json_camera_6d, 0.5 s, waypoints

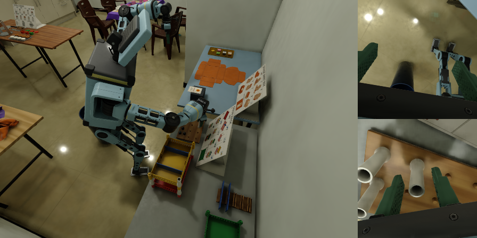R 165 30 1309, 0 66 75, 28 72 -63, 42. L -90 -646 1346, 0 66 75, 12 75 -65, 110. Base. Camera 1070, 0 -66 -75
{"right": {"position": [0.165, 0.030, 1.309], "rotation": [0.960, -0.213, 0.180, 0.279, 0.724, -0.631], "gripper": 0.042}, "left": {"position": [-0.090, -0.646, 1.346], "rotation": [0.992, -0.093, 0.079, 0.123, 0.746, -0.654], "gripper": 0.110}, "base": [0.000, 0.000, 0.000]}

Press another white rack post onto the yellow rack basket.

{"right": {"position": [0.164, 0.027, 1.303], "rotation": [0.960, -0.213, 0.180, 0.279, 0.724, -0.630], "gripper": 0.000}, "left": {"position": [-0.090, -0.646, 1.346], "rotation": [0.992, -0.093, 0.079, 0.123, 0.746, -0.655], "gripper": 0.110}, "base": [0.000, 0.000, 0.000]}
